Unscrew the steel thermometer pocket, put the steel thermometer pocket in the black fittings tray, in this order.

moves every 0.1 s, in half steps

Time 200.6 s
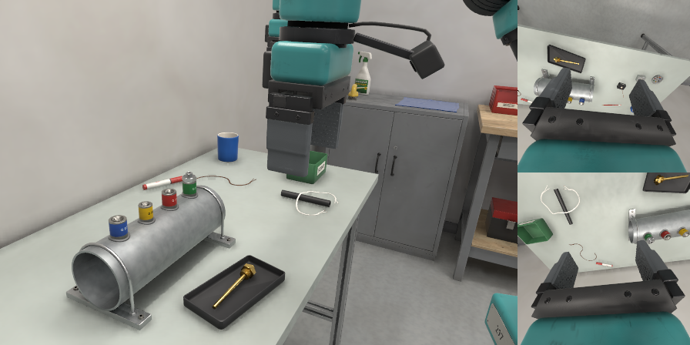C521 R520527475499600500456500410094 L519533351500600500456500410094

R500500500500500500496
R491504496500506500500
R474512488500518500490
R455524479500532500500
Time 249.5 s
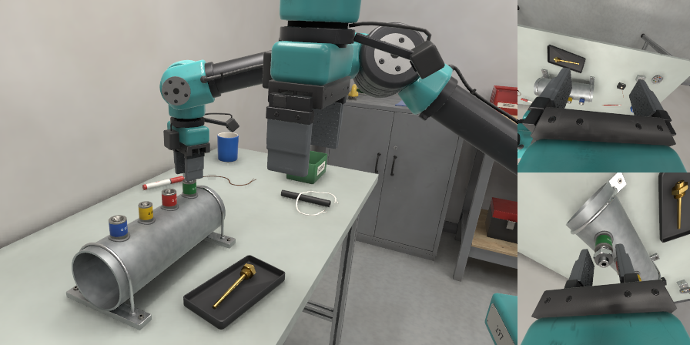C521 R469580451500600500553500415038 L519533351500600500456500410094

R500500500500604500500
R500500500500602500500
R500500500500590500500
R500500500500574500500
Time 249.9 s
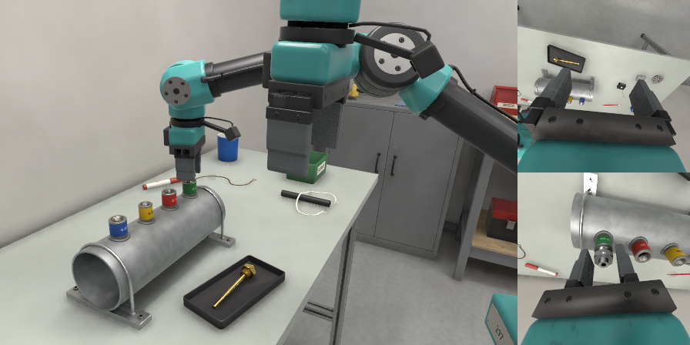C521 R469580451500600500483500401038 L519533351500600500456500410094

R500500500500540500500
R500500500500512500500
hold
R500500500500500500485
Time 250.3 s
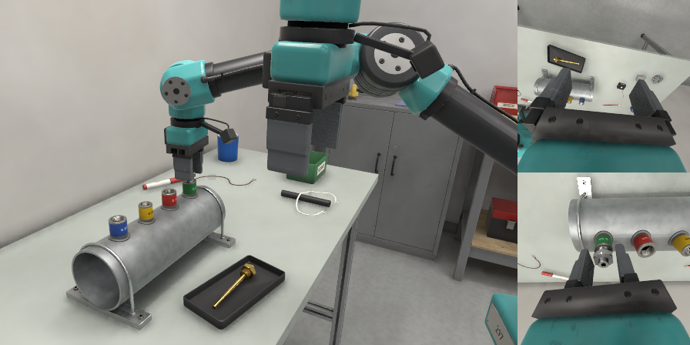C521 R469580451500600500472500404038 L519533351500600500456500410094

hold
hold
hold
hold
R500500500500498500494
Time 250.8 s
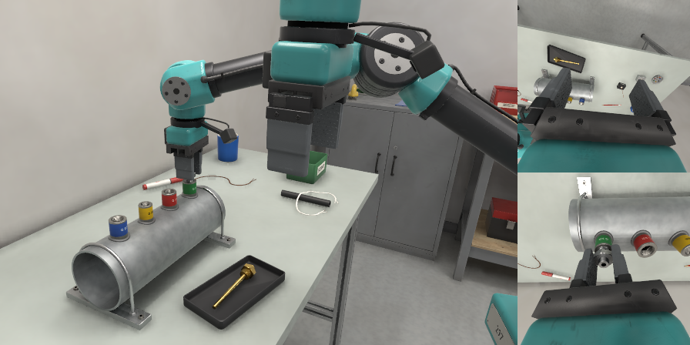C521 R469580452500600500472500404027 L519533351500600500456500410094

hold
hold
R500498500500456500500
R500498500500412500500
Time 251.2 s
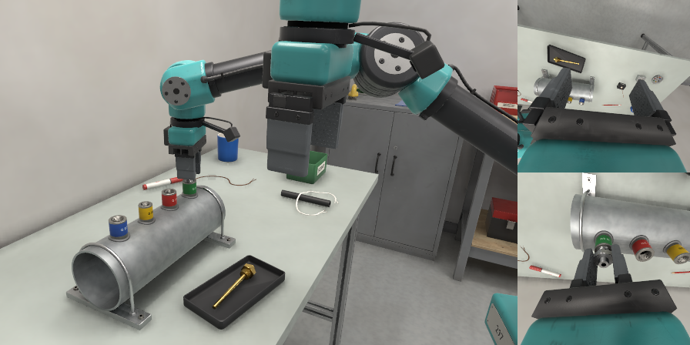C521 R469580452500600500495500400027 L519533351500600500457500410094

R500498500500398500500
R500496500500398500500
R500496500500394500500
R500496500500394500500
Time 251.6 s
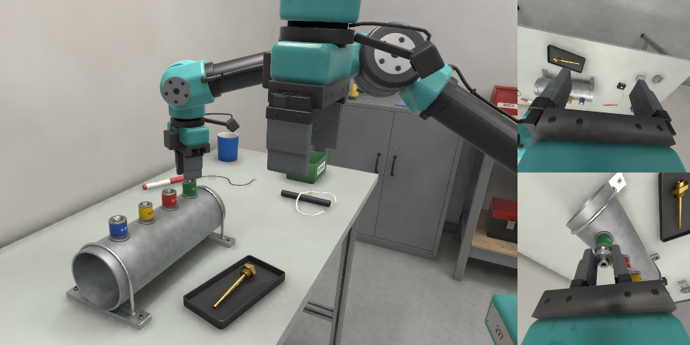C521 R469580451500600500568500426027 L519533351500600500456500410094

R500496500500394500500
R500494500500396500500
R500494500500414500500
R500498500499438498500
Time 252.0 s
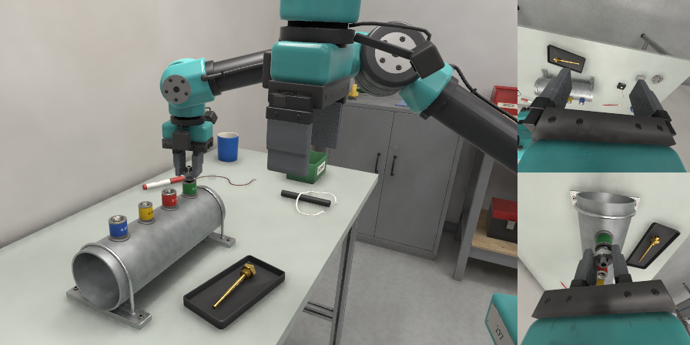C521 R469579451500600500599500487027 L519533351500600500456500410094

R500500500499464498500
hold
hold
R500498500
